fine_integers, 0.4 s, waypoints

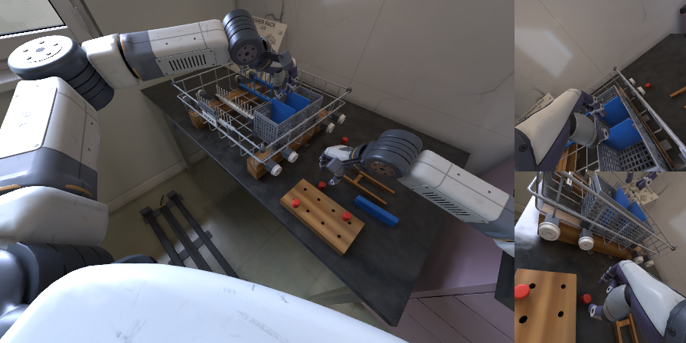R 504 -94 72, 0 0 -100, 86 50 0, 25, tips 15 19 124, 15 75 125, 6 44 74, -10 40 66, -22 39 59. L 656 88 232, 22 -12 -97, -85 47 -25, 20, tips 15 -29 124, 23 -64 125, 6 -65 125, -10 -40 66, -21 -39 60. Base. Camera 122 21 513, 59 17 -79, 28 -96 0
50353,-9384,7171,15649,27232,22,2527,1471,1888,12441,1524,7471,12518,606,4359,7440,-969,3990,6598,-2161,3921,5928,65584,8845,23159,-15149,25849,-3216,2039,1510,-2901,12450,2340,-6422,12532,602,-6457,12527,-1005,-3956,6645,-2114,-3875,5986,0,0,0

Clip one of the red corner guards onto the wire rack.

50469,-9518,1831,15767,27163,23,2509,1486,1892,12443,1516,7474,12515,599,4334,7485,-974,4001,6640,-2144,3911,5976,65585,8849,23160,-15149,25848,-3216,2028,1490,-2848,12449,2326,-6489,12544,591,-6484,12573,-1011,-3971,6650,-2086,-3861,5984,-4,-8,0
